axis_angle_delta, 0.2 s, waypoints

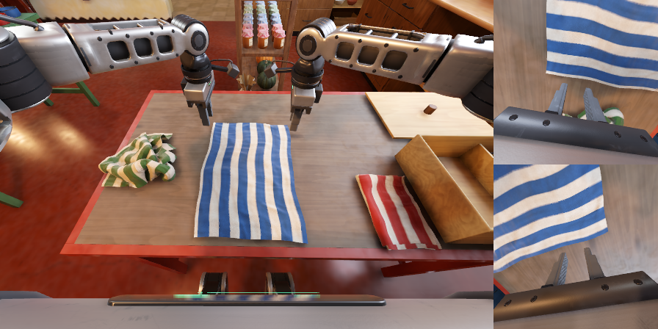R 521 -136 899, 0 0 -100, 99 -15 0, 32. L 543 117 898, 0 0 -100, -100 9 0, 32. Base. Head 0 54. Camera 113 0 1255, 58 0 -81, 0 -100 0

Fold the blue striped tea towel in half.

right position: 2.1 0.3 -1.4; rotation: 0.09 -0.09 0.99 2.8
left position: 1.7 -0.8 -1.3; rotation: 0.00 0.03 1.00 1.5
base: 0.0 0.0 0.0
head: 0.0 -0.1
